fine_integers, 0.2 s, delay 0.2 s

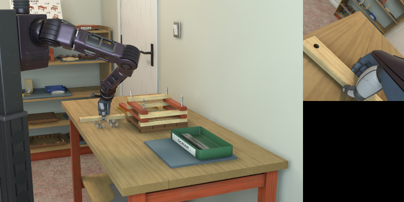R 409 -95 16, 0 0 -100, 56 83 0, 24, tips 14 22 104, 17 59 105, 3 58 105, -11 58 103, -23 55 92. Base. Camera -1029 -1426 544, 79 57 -23, 58 -81 -1
40904,-9488,1573,-9264,-30013,10,2372,1383,2210,10399,1729,5853,10524,276,5830,10513,-1108,5761,10251,-2272,5524,9156,0,0,0

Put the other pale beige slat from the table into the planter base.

40886,-9490,3677,-9271,-30013,18,940,1274,3629,10016,1759,4910,10333,357,5381,10426,-1038,5505,10157,-2275,5353,9157,-5,-1,-3
